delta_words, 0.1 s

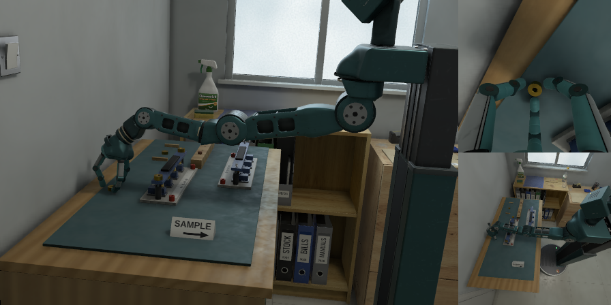R -340 532 1453, -18 98 -1, 98 18 0, 36, tips 0 -27 153, 23 13 152, -23 13 153. Base. Camera 1409, 1 27 96, 100 -5 0

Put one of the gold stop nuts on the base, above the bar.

R right 6 tipright 1 close 14t500507498i492495497m509495497 B500500500
